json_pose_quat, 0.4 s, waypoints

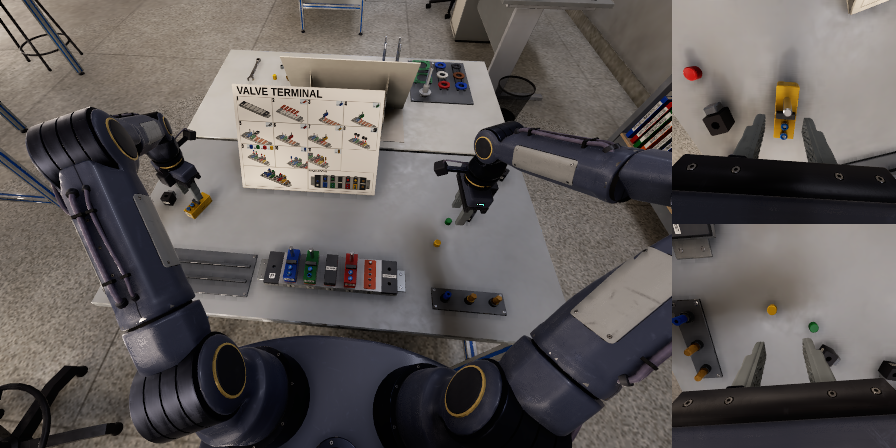R 502 -257 132, 0 0 -100, 100 3 0, 43. L 543 476 70, 0 0 -100, -39 -92 0, 43. Base. Head 6 57. Camera 43 7 737, 54 5 -84, 10 -100 0
{"right": {"position": [0.502, -0.257, 0.132], "rotation": [0.000, 0.696, 0.718, -0.001], "gripper": 0.043}, "left": {"position": [0.543, 0.476, 0.070], "rotation": [0.000, -0.980, 0.200, 0.000], "gripper": 0.043}, "base": [0.000, 0.000, 0.000], "head": [0.098, 0.990]}

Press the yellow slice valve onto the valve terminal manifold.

{"left": {"position": [0.538, 0.475, 0.022], "rotation": [0.000, -0.981, 0.196, 0.000], "gripper": 0.003}}
